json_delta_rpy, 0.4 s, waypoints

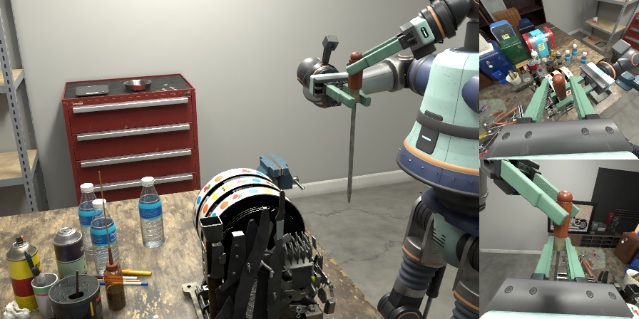R 494 253 1316, 5 100 -5, 100 -5 -1, 20. L 498 241 1378, 76 -41 -50, -49 -87 -2, 42. Camera 941 1044 1540, -25 -90 -35, -96 28 -2

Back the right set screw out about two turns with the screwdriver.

{"right": {"position": {"x": -1.3, "y": -0.1, "z": 0.7}, "rotation": {"roll": 0.4, "pitch": -0.2, "yaw": 3.0}, "grip": 0.00}, "left": {"position": {"x": -0.7, "y": -1.7, "z": 1.3}, "rotation": {"roll": 0.9, "pitch": 2.4, "yaw": -3.5}, "grip": 0.00}}
